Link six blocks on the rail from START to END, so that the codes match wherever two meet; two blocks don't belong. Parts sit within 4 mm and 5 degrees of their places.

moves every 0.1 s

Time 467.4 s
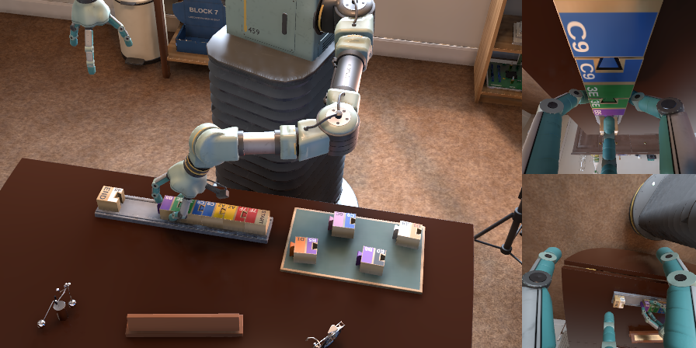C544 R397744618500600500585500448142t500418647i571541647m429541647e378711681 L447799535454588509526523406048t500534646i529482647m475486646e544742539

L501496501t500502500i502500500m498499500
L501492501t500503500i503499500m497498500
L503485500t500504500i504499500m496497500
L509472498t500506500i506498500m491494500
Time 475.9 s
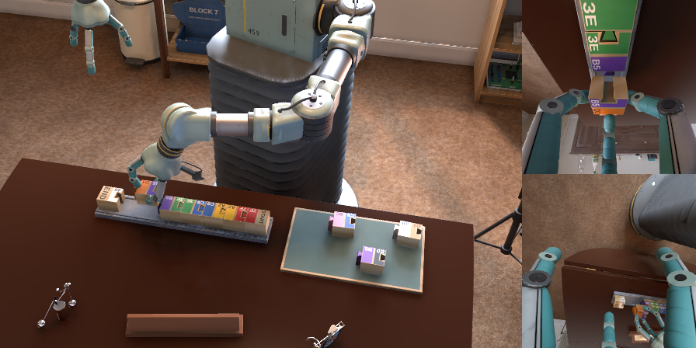C544 R397744618500600500585500448142t500418647i571541647m429541647e378711680 L433788538456590508527522406043t500533646i529483646m480490643e530734541

hold
L502499500500500501500i488516494m501500500
L502500500501500502500
L503501500
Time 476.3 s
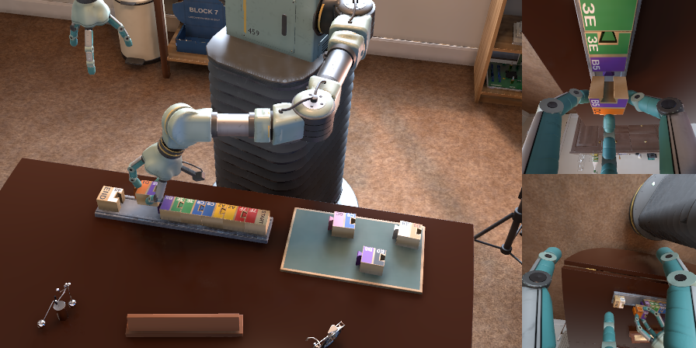C544 R397744618500600500585500448142t500418647i571541647m429541647e378711680 L434788537456589508527522406043t500533646i529483646m481489643e530735541

L503501500501500502500
L502501500501500502500
L502501500501500502500i488517494m500499500
L502502500501500502500
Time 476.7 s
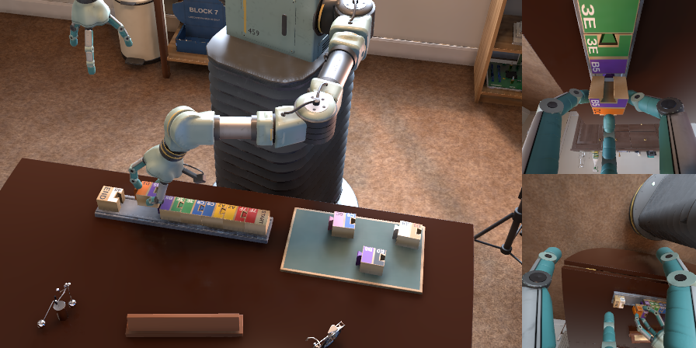C544 R397744618500600500585500448142t500418647i571541647m429541647e378711680 L434788537454588509526524406043t500533646i529483646m481489643e531736541

L502502500
L503502500500500502500
L503502500
hold
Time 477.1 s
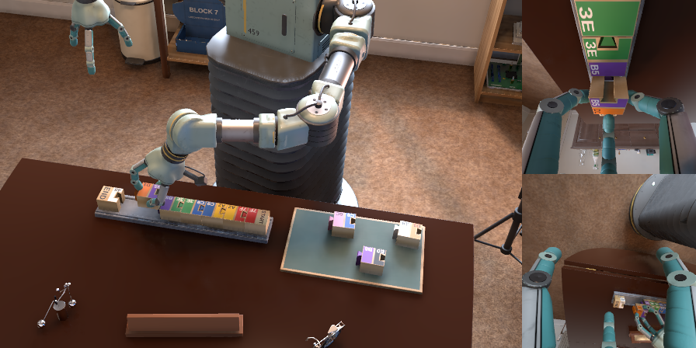C544 R397744618500600500585500448142t500418647i571541647m429541647e378711680 L434790537452587510526524406044t500533646i529483646m481489643e532738541

L503502501
L503503501m499500501
L502507501
L502510500
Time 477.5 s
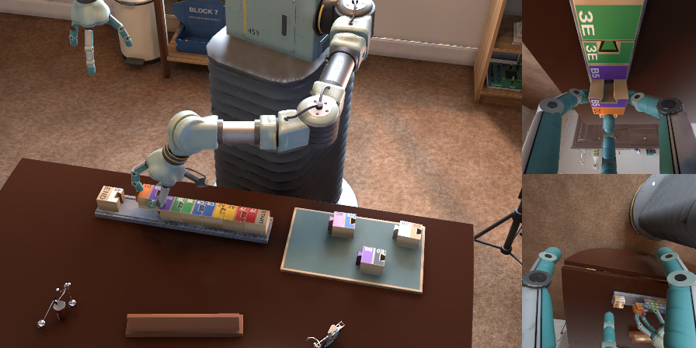C544 R397744618500600500585500448142t500418647i571541647m429541647e378711680 L434791537452587510526524407044t500533646i529483646m480488644e533739541

L502513500
L501514501i488515494m499500500
L501514501
L501512501500500499500t500488496i487513494m505503497
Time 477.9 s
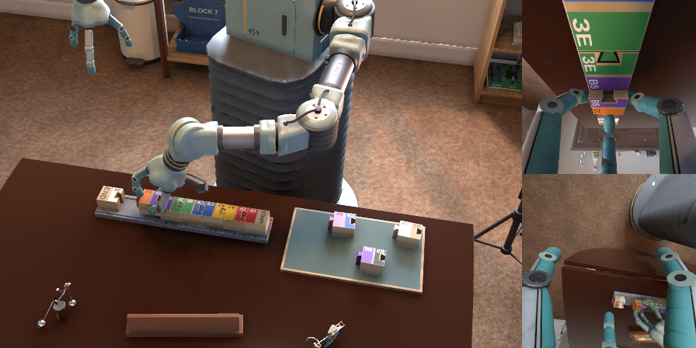C544 R397744618500600500585500448142t500418647i571541647m429541647e378711680 L434796537452587510526524407044t500533646i529483646m479489644e533741541

L501509500i488515494m501500499
L501505500
L501503500t501486496i487516493m501500500
hold
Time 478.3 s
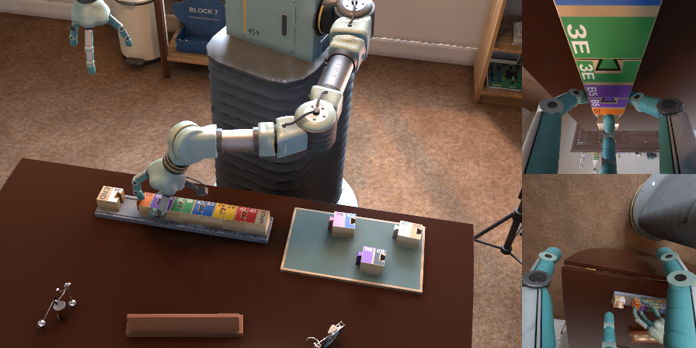C544 R397744618500600500585500448142t500418647i571541647m429541647e378711680 L434798537453588510526524407043t500533646i529483646m481489643e532743542

hold
L501499501
hold
Lt501487496i488515494
hold
Lt500491497i490510496m500499500
Lt500497499i497504499m500499500
L501498501t500501500i501500500m499500500
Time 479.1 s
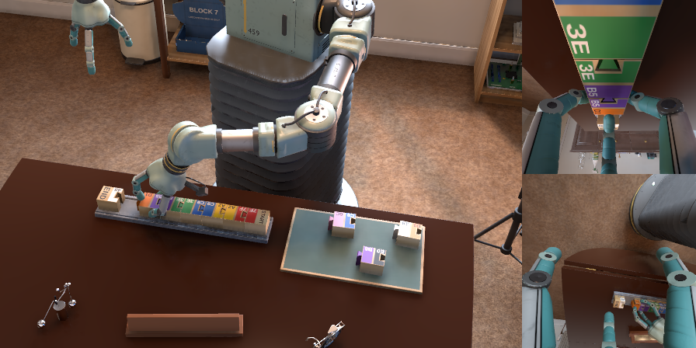C544 R397744618500600500585500448142t500418647i571541647m429541647e378711680 L434798537453588510526524407044t500534646i529482646m480489643e532743542

Lt500502500i502500500m498499500
L501496500t500503500i503499500m497498500
L502492500t500504500i504499500m496498500
L503485500t500506500i506497500m489493502
L509472500t500504500i504499500m488493503
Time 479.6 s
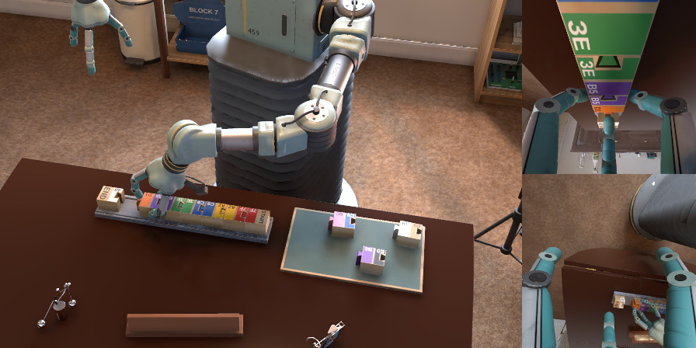C544 R397744618500600500585500448142t500418647i571541647m429541647e378711680 L434797537453588510526524406055t500539646i534480646m475486644e532742542

L519462498
L541464495m494497501
L563473492
L580485490500500499500
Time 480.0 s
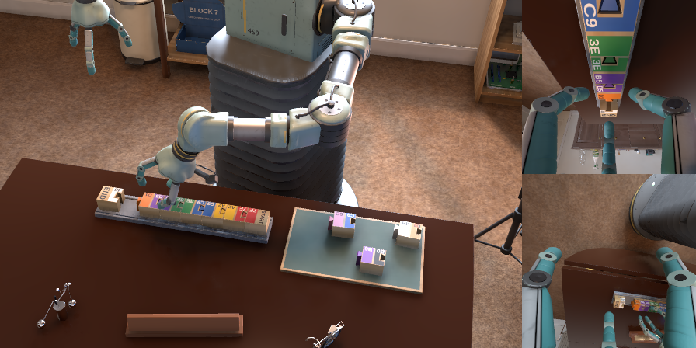C544 R397744618500600500585500448142t500418647i571541647m429541647e378711680 L443787536453588509526524406065t500541646i536480646m465480646e542736538

L588493489500501499500
L590497489
L591499489500502498500
L591499489
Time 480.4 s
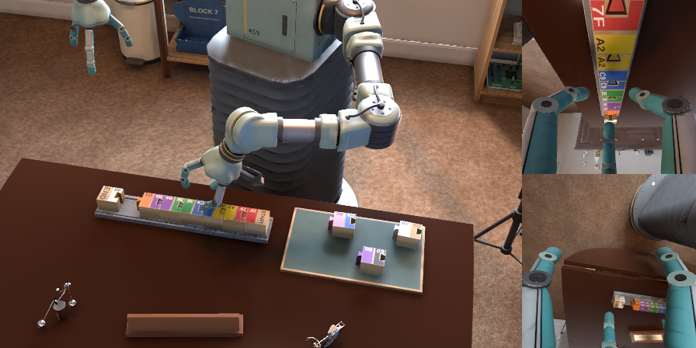C544 R398744618500600500585500448142t500418647i571541647m429541647e378711681 L470785532454588509526523406066t500541646i536480646m465480646e568735536

L591499489500502498500
L591499489500502498500
L590499489500502498500
L590499489500502498500e569490528
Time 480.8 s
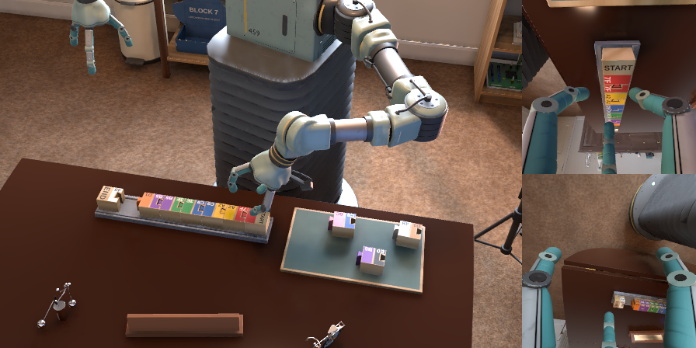C544 R398744618500600500585500448142t500418647i571541647m429541647e378711680 L498785528455589510524522406066t500541646i536480646m465480646e592734542

L590499489500502498500
L590499489500502498500
L590499488500502498500
L590499488500502498500
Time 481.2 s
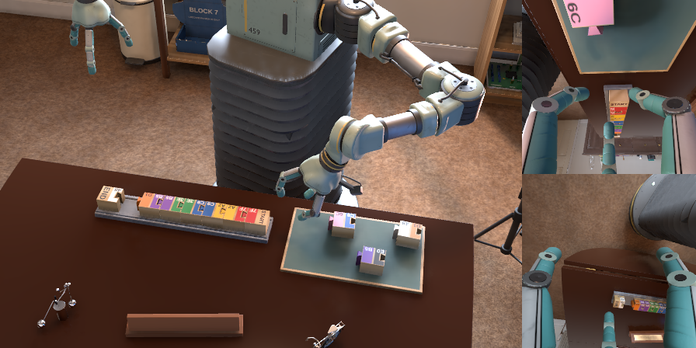C544 R398744618500600500585500448142t500418647i571541647m429541647e378711680 L526785525457590510523522405066t500541646i536480646m465480646e613731552

L590499488500502498500
L590500489499502498500
L590502489499502498500
L589504490
